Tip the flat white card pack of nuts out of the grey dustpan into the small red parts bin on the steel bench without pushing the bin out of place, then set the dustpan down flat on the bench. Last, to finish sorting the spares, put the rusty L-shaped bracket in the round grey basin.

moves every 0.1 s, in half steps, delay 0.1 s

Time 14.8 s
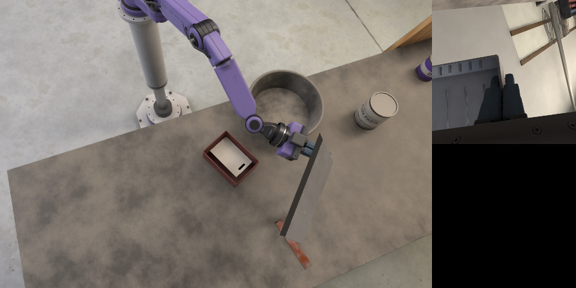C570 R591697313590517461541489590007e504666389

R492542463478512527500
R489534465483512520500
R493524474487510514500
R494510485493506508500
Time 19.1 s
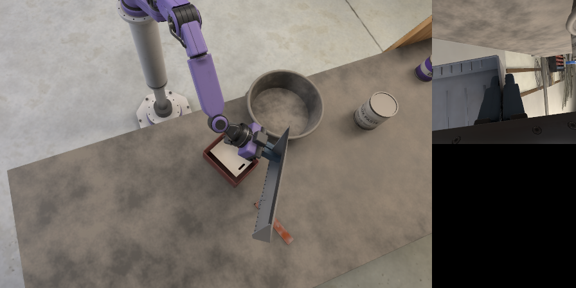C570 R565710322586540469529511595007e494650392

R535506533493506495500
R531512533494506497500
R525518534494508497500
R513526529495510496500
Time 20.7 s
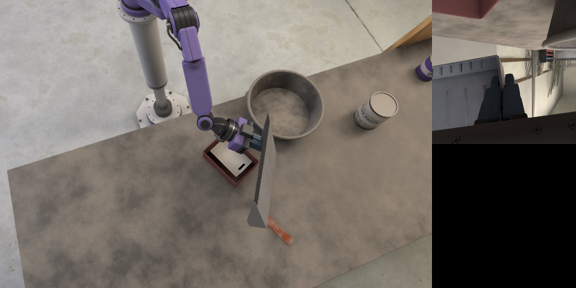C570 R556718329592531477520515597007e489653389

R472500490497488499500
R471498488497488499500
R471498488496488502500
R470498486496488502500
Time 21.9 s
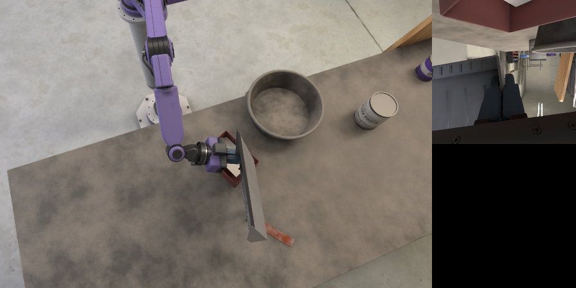C570 R538718321595531506489515598007e474666374

R484498486497492499500
R491500491
hold
R500498500497500499500
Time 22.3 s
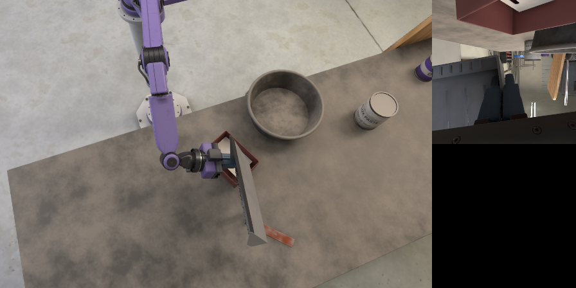C570 R535718319595531509485516598007e472669373

hold
R503498501
R517492502501506502500
R536484504502512504500
R545480499503516505500e533474524
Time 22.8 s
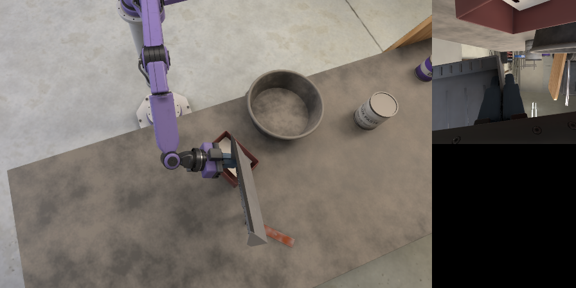C570 R538717319595531507488514598007e474666374

R545480490503518505500
R545480483503518505500
R544484477503518505500
R541486470503518505500
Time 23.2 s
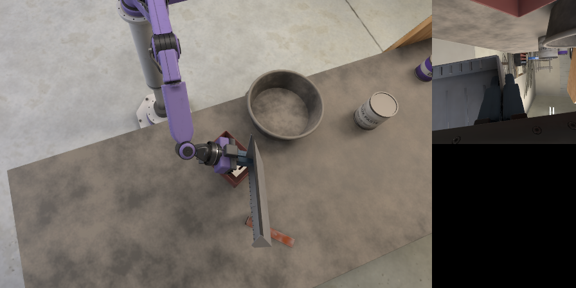C570 R548713317593536495501510599007e481663378

R534488466503518505500
R524496463503518505500
R515504463502518504500
R500506475502516504500
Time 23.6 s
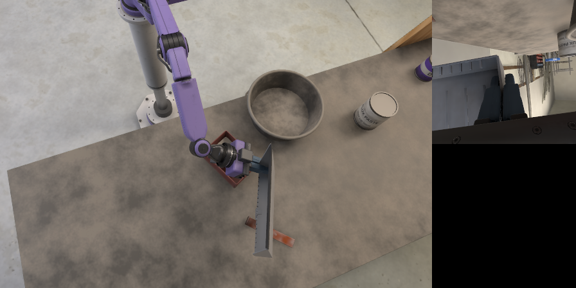C570 R555711309590540484514506599007e484665378

R490504489502514504500
R481500503
R474500511499502503500
R464500517
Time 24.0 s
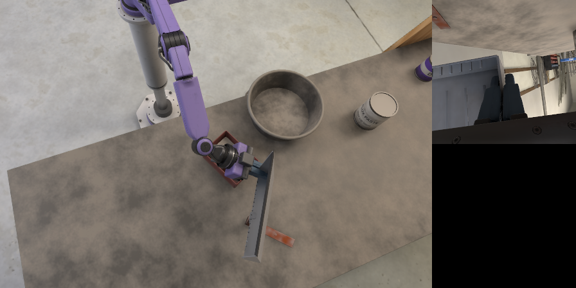C570 R552712308588542478522504597007e483661380

R455500521
R447500523
R448500525
R448500525
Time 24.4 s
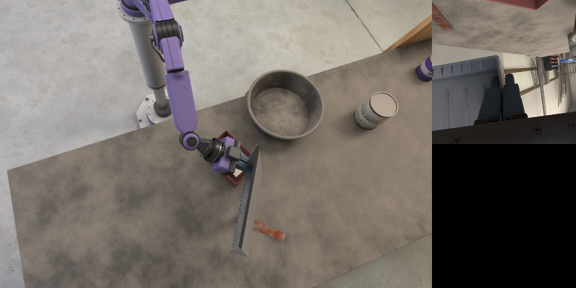C570 R542712313588542478522505597007e478653382

R447500523
R448498525
R448498525
R448500525e476484515
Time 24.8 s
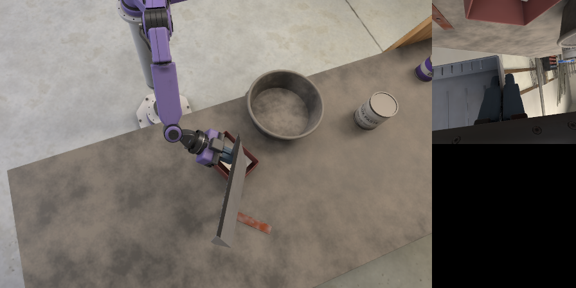C570 R531712318588543478522505597007e472647385

R447500523
R450498526
R448500525
R447500523
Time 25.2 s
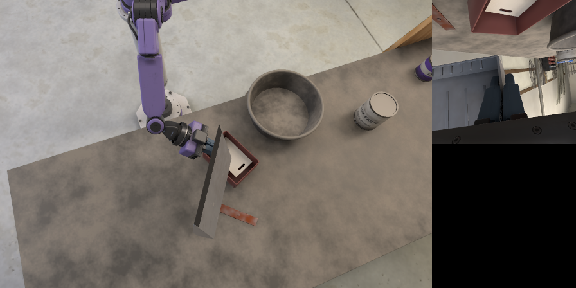C570 R519712324588543478522504597007e466643388

R449500522
R453498522
R460500519
R476500510
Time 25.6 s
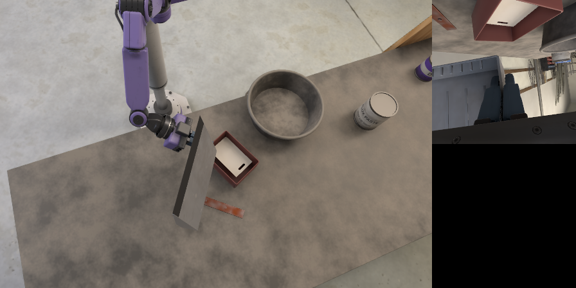C570 R508712329588542478522504597007e461640390

hold
hold
hold
R508480498
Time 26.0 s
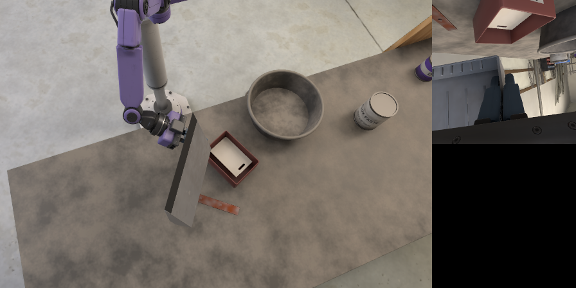C570 R506712330588543478522504597007e460640390

R512460494
R502448490489498506500
R481446485480498510500
R468462478474496516500
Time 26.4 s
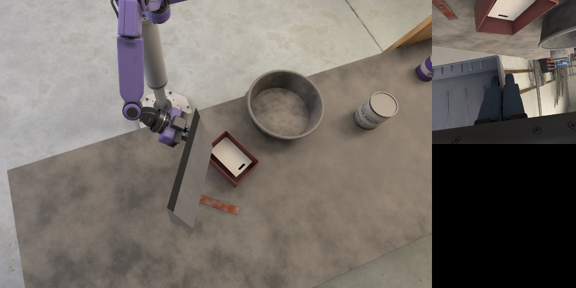C570 R506702328586545476521511597007e460635394

R459484474472494519500
R456498471468492521500
R453504470469494523500
R454510472469494523500
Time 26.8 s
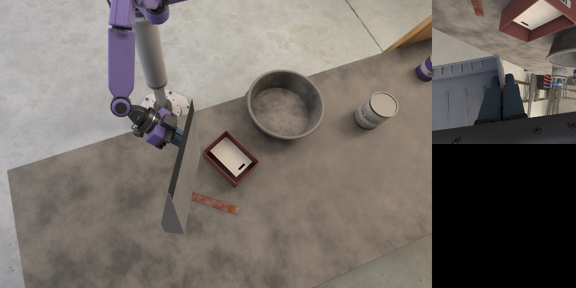C570 R496701322579553470512535593007e457633395

R454512472469492523500
R451516471472492524500
R449514472473492526500
R450516474473490526500e490512494
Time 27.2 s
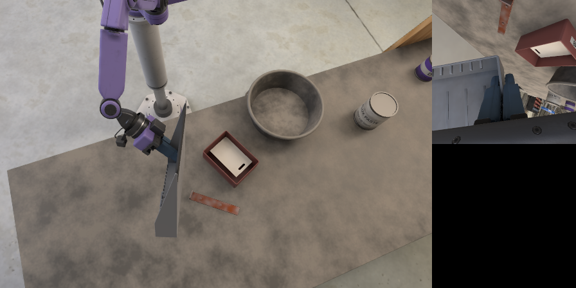C570 R485704316571560463497555583007e454634394

R450518474474490525500
R450518474475490526500
R448518473475490526500
R448518473475488526500
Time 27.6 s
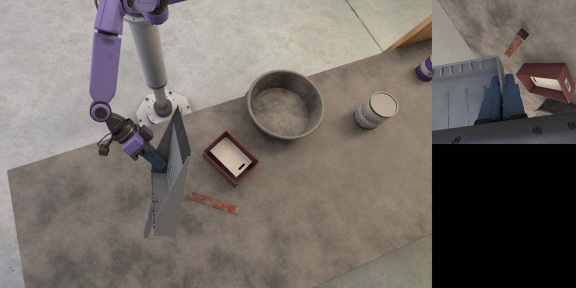C570 R474709310561566457477568570007e451637392

R446518474475488526500
R447520476478488527500
R447520476481488528500
R447520476481488528500
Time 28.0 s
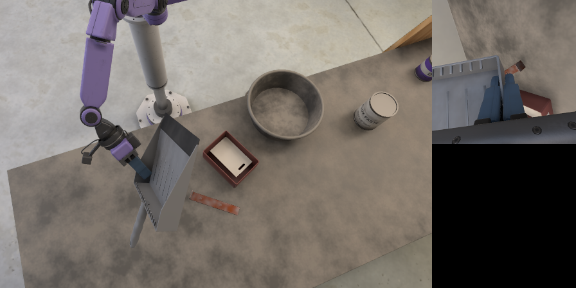C570 R462713304551571451455571555007e448640389

R445520477481488528500
R444520475481488528500
R445520477481486528500
R443522478484486529500e486526490
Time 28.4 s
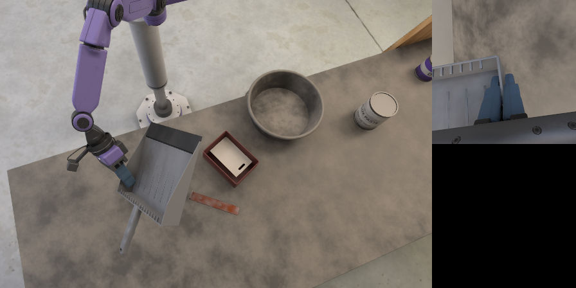C570 R450718299540574445434564539007e444643387

R441522479484486531500
R444522480486486530500
R444524480486486530500
R444524480486486530500
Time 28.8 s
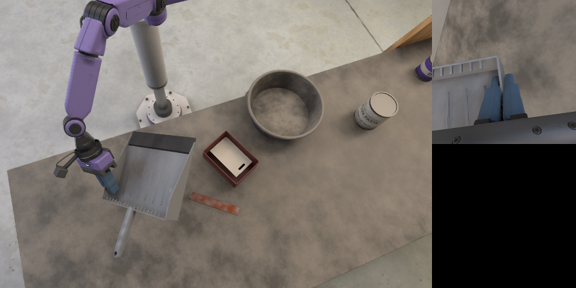C570 R437724294528576441416549524007e441649384

R441526481489486531500
R441528481491486530500
R442530480492486531500
R441534481492486531500
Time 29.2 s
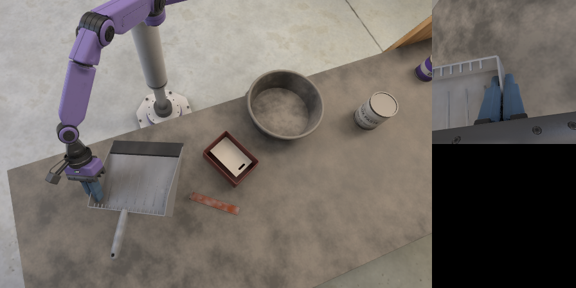C570 R423730290515576437404527510007e436655381

R442538483492486531500
R445550486495486530500e482552487
R451558487496488527500
R469554493497492515500
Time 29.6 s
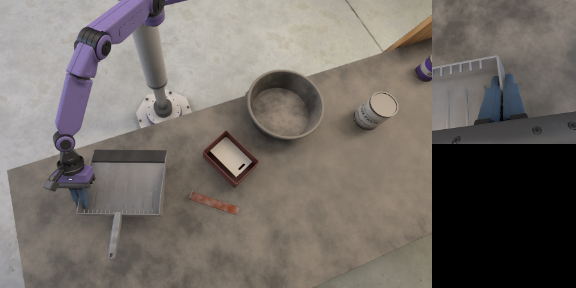C570 R411742286503575434400502498007e432666378

R489544497498498505500
R497532499500500500500
R500522500
R501512502
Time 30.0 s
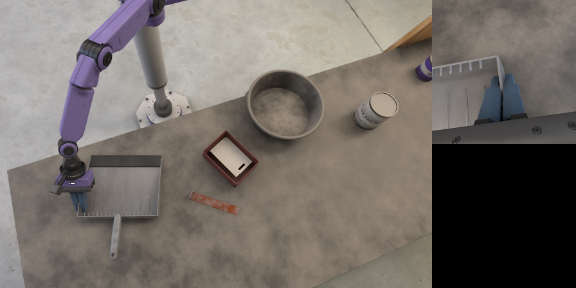C570 R409750286502575434400500497007e431672377

hold
hold
hold
R499500498500500500525
hold
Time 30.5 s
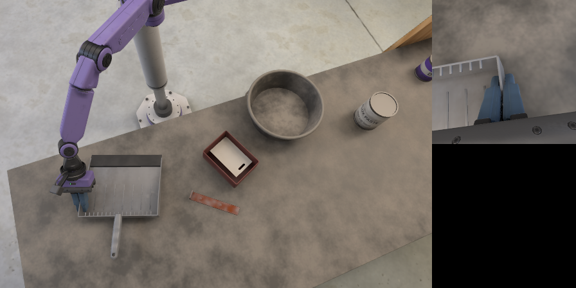C570 R410750286502576435400500497007e431672376

hold
hold
hold
hold
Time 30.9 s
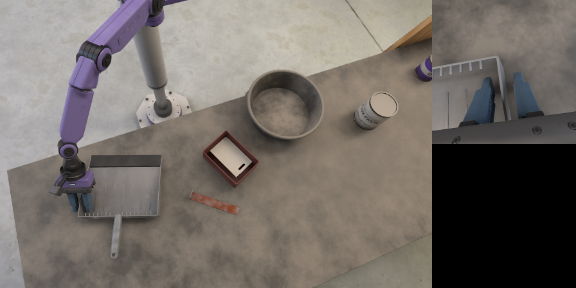C570 R409750286502576434400500497032e431672376

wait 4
R498502501
hold
hold
hold
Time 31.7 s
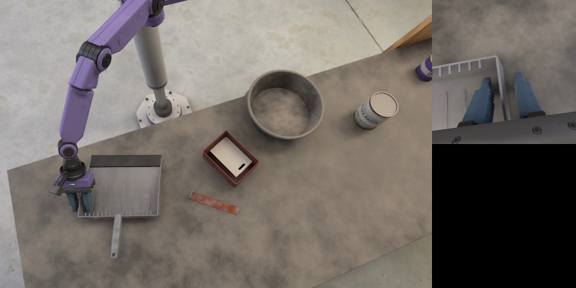C570 R409750286502575434400500497032e431673376

R500476504
R502450508
R506430511
R516424514498500501500
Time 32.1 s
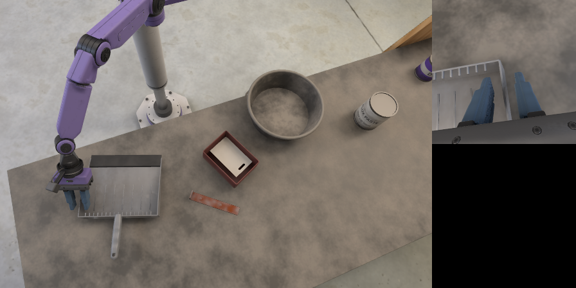C570 R410741287502575434400500497032e432664379

R545434517496504500500e543444530
R578452520495508498497e565452534
R598472519493510499500
R603490516494512501500
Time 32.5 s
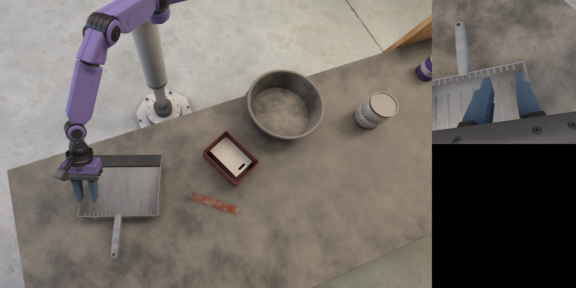C570 R425729291499572431400500502032e445653386

R605504515494512501500
R607508514496510500500
R606512512498510501500
R605514511498512501500
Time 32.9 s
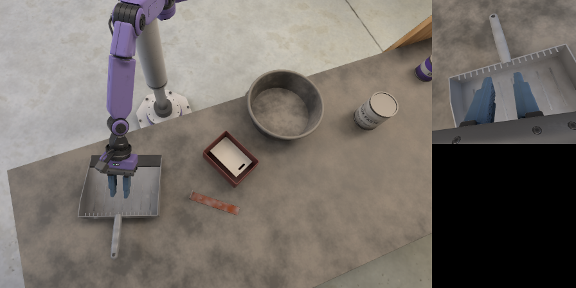C570 R449731294492570429401500511029e460649387

R603516512500512500500
R605514511502512499500
R605516511502512499500
R608514512504510498500
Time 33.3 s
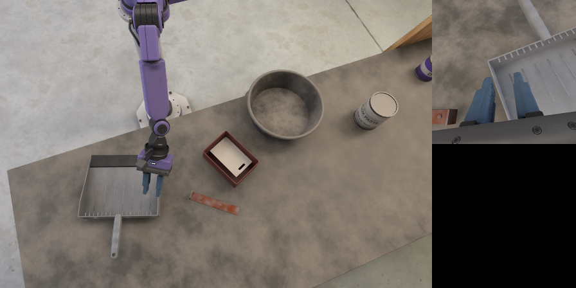C570 R472734297485570430402500521029e473647384

R607512510506510499500
R599512509506512499500
R583508508505510497500
R560506507505506497500
